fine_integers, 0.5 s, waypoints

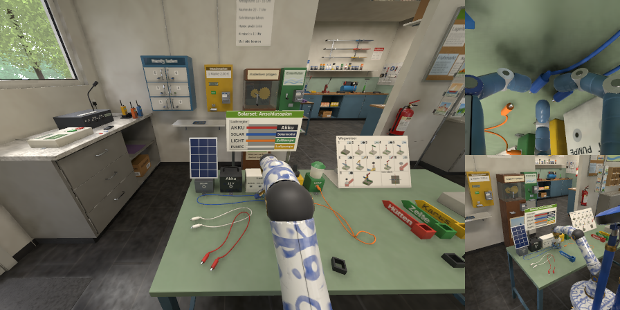R 618 -63 776, 12 -24 -96, 99 5 11, 29, tips 0 -23 132, 20 11 133, -19 12 133. Base. Camera 32 150 1328, 90 -1 -45, -1 -100 0
61843,-6318,77582,19982,20746,-1282,2945,0,-2257,13242,1986,1143,13267,-1947,1164,13268,0,0,0

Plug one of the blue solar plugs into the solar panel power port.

62222,-6594,76250,19861,20772,-1182,1789,0,-1657,13242,1470,797,13264,-1416,788,13269,-2,-3,3
